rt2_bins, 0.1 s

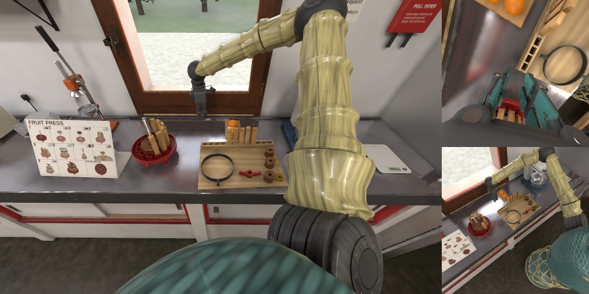R 774 -471 229, 1 -1 -100, -87 49 -1, 28. Base. Head -40 45. Camera 113 -53 752, 54 -45 -71, -64 -77 0

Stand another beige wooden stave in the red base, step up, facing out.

0 111 114 126 128 128 122 191 128 128 128 128 128
